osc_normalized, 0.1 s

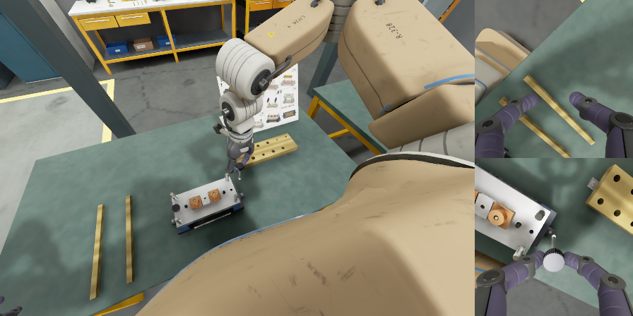R 305 -191 194, 0 -1 -100, 32 -95 0, 18, tips 0 -17 145, 0 17 146. L 287 418 171, 0 0 -100, 76 65 0, 36, tips 0 27 146, 0 -26 147. Base. Head -32 55. Camera 77 -37 633, 48 -31 -82, -53 -85 0

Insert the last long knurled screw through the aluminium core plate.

[-0.023, 0.076, 0.006, -0.001, -0.006, 0.071, 0.95, 0.000, 0.000, 0.000, 0.000, 0.000, 0.000, 0.001, 0.003, -0.001, 0.000, 0.000, 0.000, 0.42, 0.000, 0.000, 0.000, 0.000, 0.000, 0.000, 0.000, 0.000, 0.000, 0.000, 0.000]
